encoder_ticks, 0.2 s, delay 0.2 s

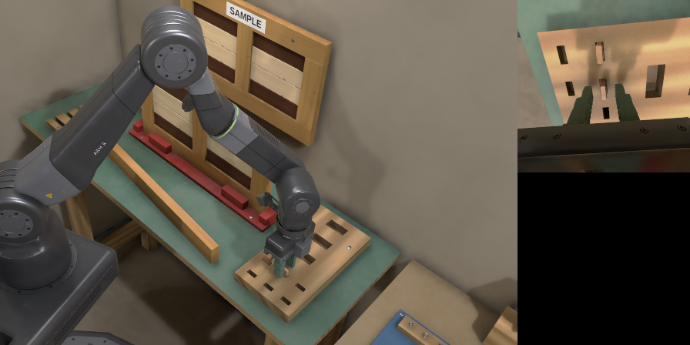R joints 56 50 83 0 46 -127, 301 -473 55, 0 0 -100, 95 -33 0, 30. Torso joints 471. Base. Camera -413 -644 973, 70 25 -66, 40 -91 8
2683,2622,2995,2047,2576,606,30,471,0,0,2048

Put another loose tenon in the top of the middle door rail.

2684,2629,2995,2047,2569,605,0,471,0,0,2048
